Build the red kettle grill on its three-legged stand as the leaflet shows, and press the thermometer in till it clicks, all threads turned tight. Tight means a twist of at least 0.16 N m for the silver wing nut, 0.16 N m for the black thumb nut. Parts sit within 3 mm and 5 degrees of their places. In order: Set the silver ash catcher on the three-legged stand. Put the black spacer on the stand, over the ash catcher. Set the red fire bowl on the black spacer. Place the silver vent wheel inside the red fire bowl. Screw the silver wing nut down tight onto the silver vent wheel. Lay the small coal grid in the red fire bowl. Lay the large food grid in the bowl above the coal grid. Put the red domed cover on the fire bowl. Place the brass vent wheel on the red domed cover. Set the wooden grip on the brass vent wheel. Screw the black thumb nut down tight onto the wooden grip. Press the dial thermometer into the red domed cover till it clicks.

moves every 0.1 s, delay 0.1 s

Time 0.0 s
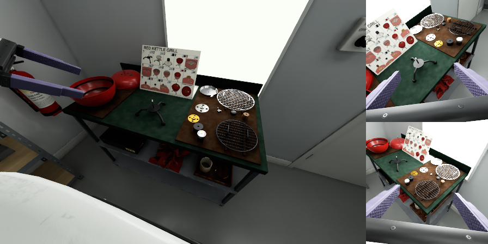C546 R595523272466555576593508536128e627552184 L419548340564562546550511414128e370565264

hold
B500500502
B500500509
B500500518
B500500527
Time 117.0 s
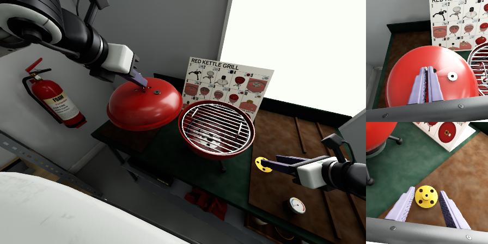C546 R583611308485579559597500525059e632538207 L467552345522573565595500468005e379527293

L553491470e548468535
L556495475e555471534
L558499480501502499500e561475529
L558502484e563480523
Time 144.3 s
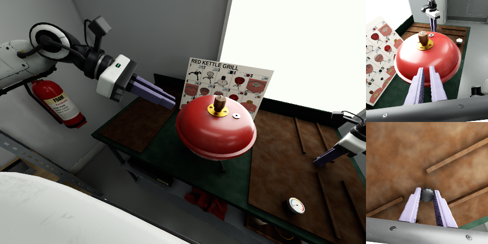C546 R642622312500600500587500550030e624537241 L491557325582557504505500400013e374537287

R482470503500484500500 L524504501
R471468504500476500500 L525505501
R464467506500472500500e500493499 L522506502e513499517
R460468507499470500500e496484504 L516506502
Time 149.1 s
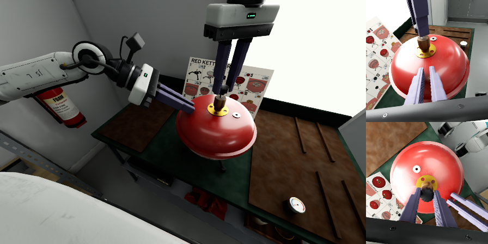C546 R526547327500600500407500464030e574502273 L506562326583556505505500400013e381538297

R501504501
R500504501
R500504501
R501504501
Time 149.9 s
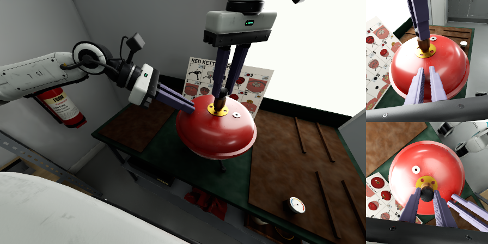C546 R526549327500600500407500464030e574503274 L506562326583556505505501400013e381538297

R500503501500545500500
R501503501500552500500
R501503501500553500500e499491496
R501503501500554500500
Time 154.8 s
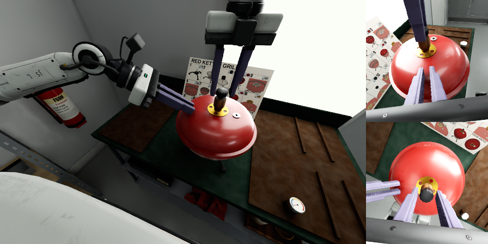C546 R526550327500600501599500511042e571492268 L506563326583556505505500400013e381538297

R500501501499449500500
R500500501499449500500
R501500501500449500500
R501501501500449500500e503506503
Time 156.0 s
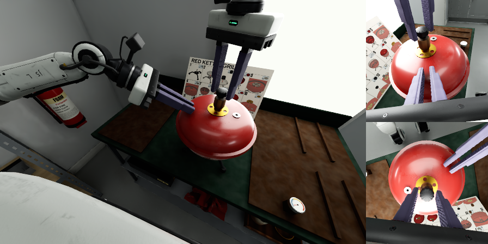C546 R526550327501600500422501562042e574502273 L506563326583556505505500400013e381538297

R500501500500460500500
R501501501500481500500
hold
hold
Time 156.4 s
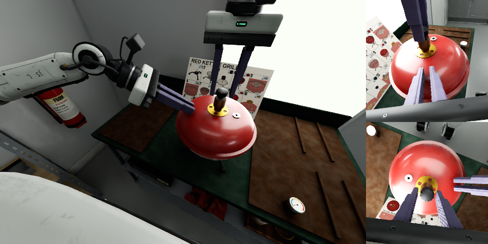C546 R526550327500600500402500521042e575503274 L506563326583556505505500400013e381538297

R501501501500500500460
R500501501500500500460
R500500500499500500460
hold
R501500501500500500469
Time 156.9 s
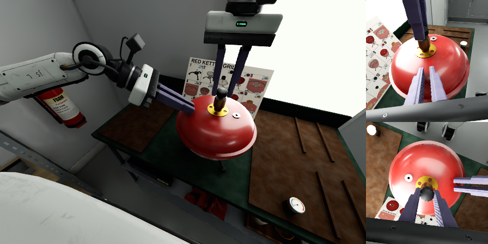C546 R526550327501600500402500521030e574503274 L506563326583556505505500400013e381538297

hold
R501500501500512500500
R500500501500533500500
R500500500500547500500
R500500500500551500500
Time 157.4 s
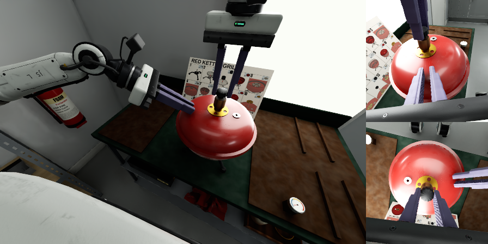C546 R526550327501600500414501551030e574502273 L506563326583556505505500400013e381538297

R500500501500551500500e499491494
R500501501500551500500
R500501501500551500500
R500501501501551500500
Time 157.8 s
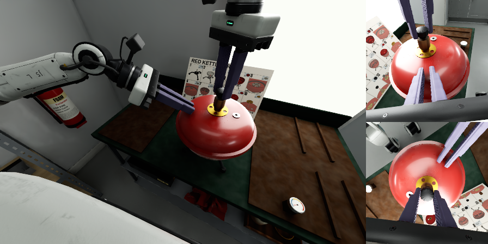C546 R526550327501600500476500597030e573499272 L506563326583556505506501400013e381538297

R500501501501551501500
R501501501501551501500
R501501502500551500500e495490495
R500501502500551500500
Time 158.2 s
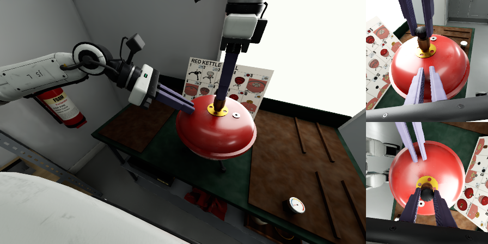C546 R526550327501600500551500586030e572495270 L506563326583556505506501400013e381538297

R500501501501552500500
R501501501501552500500
R501501502501551500500
R501501502501551500500
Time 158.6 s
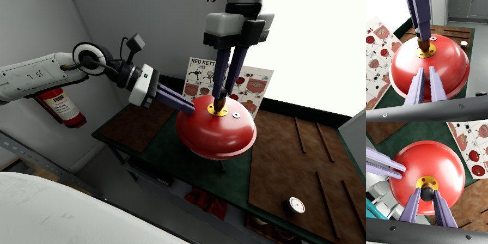C546 R526550327501600500597499524030e571492268 L506563326583556505506501400013e381538297

R501501502501551500500
R501501502501551500500e493490493
R501501502501551500500
R501501502501551500500
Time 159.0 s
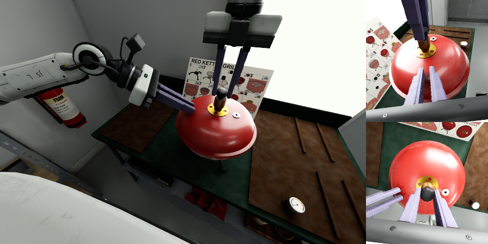C546 R526550327501600500586499449030e568488266 L506562326583556505506501400013e381538297

R502501502501551500500
R502501502501552500500
R502501502501552500500
R502501502501551500500e489490493
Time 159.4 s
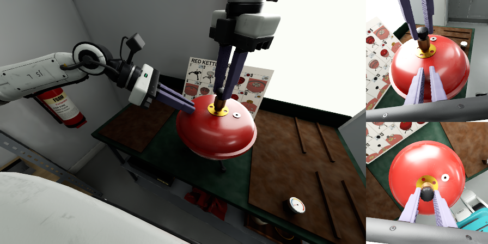C546 R526550327500600500534500406030e566485264 L506562326583556505505501400013e381538297

R502501502501539500500
R502500502500519499500
hold
hold
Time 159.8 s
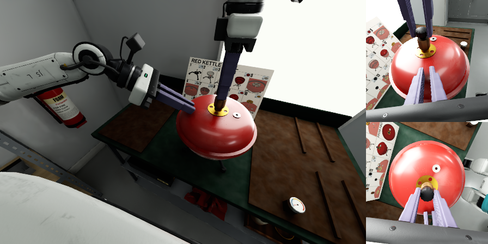C546 R526550327500600499479500402030e562483262 L506562326583556505506501400013e381538297

R502500501
R502500501501499500512
hold
hold
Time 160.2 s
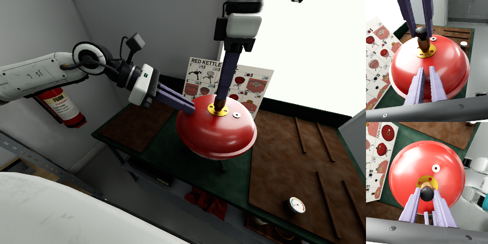C546 R526550327500600500479500402030e563482262 L506562326583556505505500400013e381538297

hold
hold
hold
R500501501500488499500
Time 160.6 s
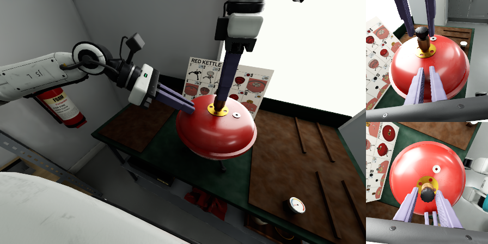C546 R526550327500600500479500402042e563482261 L506562326583556505505500400013e381538297

R500501501499468499500
R500501500499454500500
R501501500499449500500
R501501501500448500500
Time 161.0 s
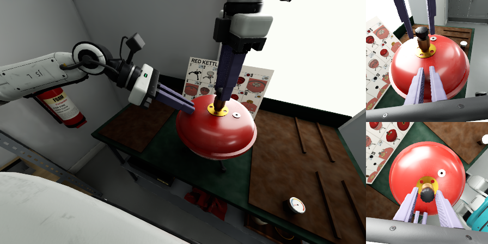C546 R526550327501600500530500405042e566486264 L506562326583556505505500400013e381538297

R500500501500449500500
R500500500499449500500e506506505
R500501501499449500500
R500501501500449500500
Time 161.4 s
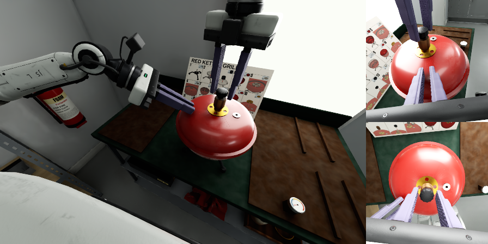C546 R526550327501600500584499446042e568488266 L506563326583556505505500400013e381538297

R500501501500449500500
R500500501499449500500
R500500501499449500500
R500501500500449500500
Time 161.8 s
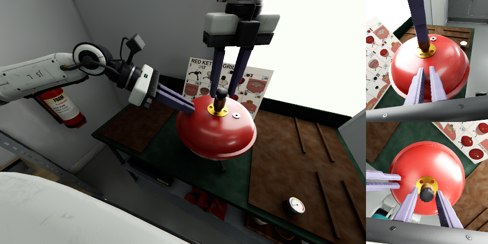C546 R526550327501600500595499531042e572494269 L506563326583556505505500400013e381538297

R501501500500449500500e504506502
R501501501499449500500
R500500501499449500500
R500501501500449500500
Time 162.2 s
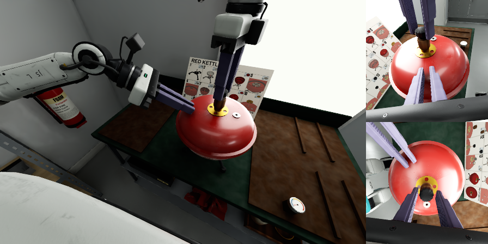C546 R526550327501600500546500589042e573497271 L506562326583556505505500400013e381538297

R501501501500449500500
R500500501499449500500
R500500501499449500500e500504503
R500501500500449500500
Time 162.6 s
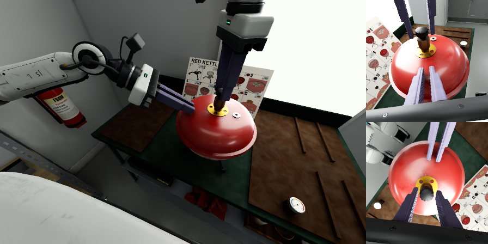C546 R526550327500600500469500595042e574500272 L506562326583556505505500400013e381538297

R500501500500449500500
R500501501500449499500
R500501501500449499500
R500501501499460500500
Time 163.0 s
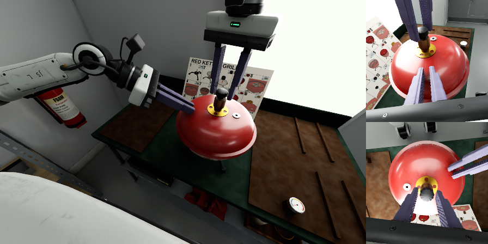C546 R526550327501600501411500546042e575503274 L506563326583556505505500400013e381538297

R501500501499481500500
hold
hold
R500500501500500500460
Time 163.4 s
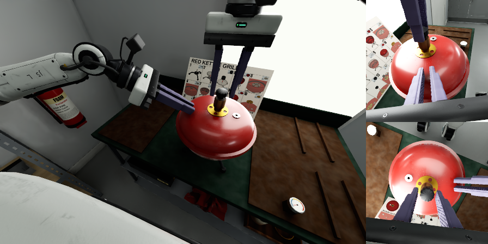C546 R526550327501600500402501521042e574504274 L506563326583556505505500400013e381538297

R500500501500500500460
R500501500500501500460
R500501500500501500468
hold
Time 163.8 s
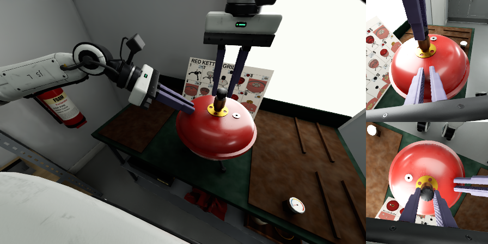C546 R526550327501600500402501521030e574504274 L506563326583556505505500400013e381538297

hold
R501501501500511500500
R501501501500532500500
R501501501500547500500
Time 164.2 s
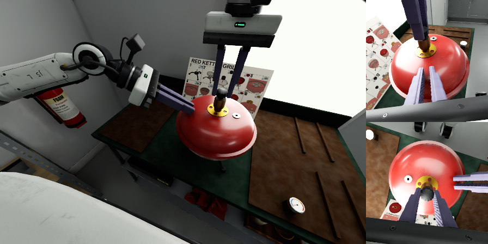C546 R526550327501600500406501534030e574504274 L506563326583556505505500400013e381538297

R500501501500551500500e499491494
R500501501501551500500
R500501501501551500500
R500501501500551501500
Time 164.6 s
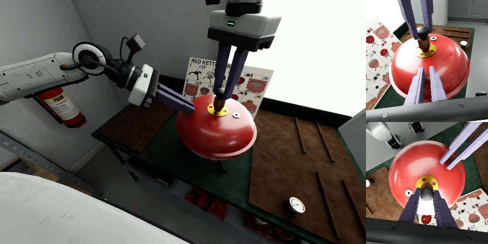C546 R526550327501600500466500594030e574499272 L506563326583556505505501400013e381538297

R500501501500551501500
R500501501501551500500
R500501501501551500500
R500501502500551501500e497491495
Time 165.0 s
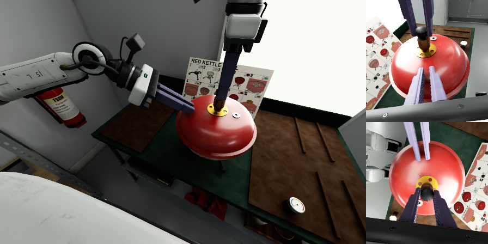C546 R526550327501600500542500591030e573497271 L506563326583556505506501400013e381538297

R500501502500552500500
R500501502501552500500
R501501502501551500500
R501501502501551501500
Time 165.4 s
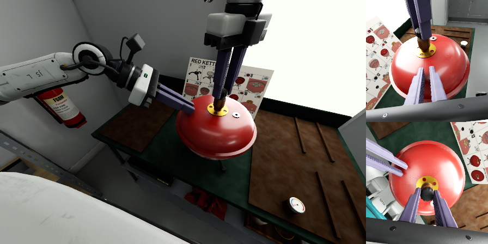C546 R526550327501600500590499543030e571494269 L506563327583556505506501400013e381538297

R501501502501551500500
R501501502501551500500
R501501502501552500500e494489493
R501501502501552500500
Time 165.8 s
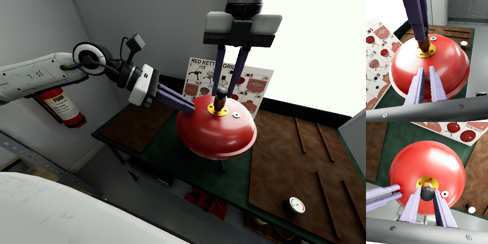C546 R526550327501600500590499457030e569489266 L506563326583556505506501400013e381538297

R501501502501551500500
R502501502501551500500
R502501502501551500500
R502501502501551500500e490491493
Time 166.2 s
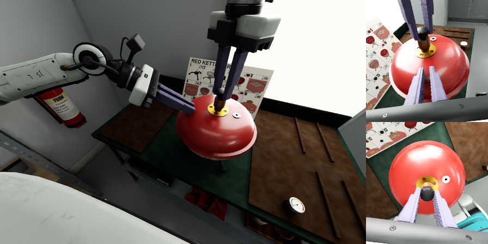C546 R526550327501600500543500410030e567487265 L506563326583556505506501400013e381538297

R502501502500551500500
R502501502500540500500
R502501501501519500500
R502501501
